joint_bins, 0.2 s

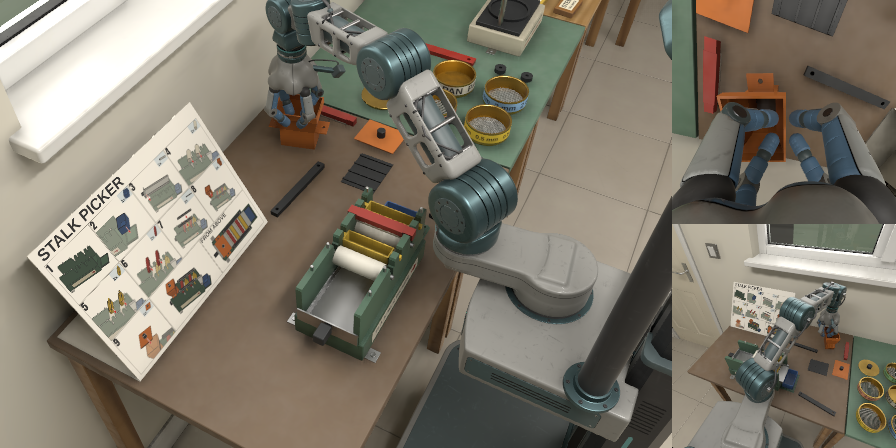R joints -7 28 45 60 0 75 -83, 687 -164 104, 0 0 -100, 48 88 0, 28, tips 0 -23 157, 23 0 157, 0 24 157, -23 0 157. Torso joints 509. Camera 43 846 1115, 31 -58 -75, -88 -47 0

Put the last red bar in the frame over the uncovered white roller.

129 127 127 126 128 131 128 42 128 130 128 127 128 128 128 126 129 128 128 128 128
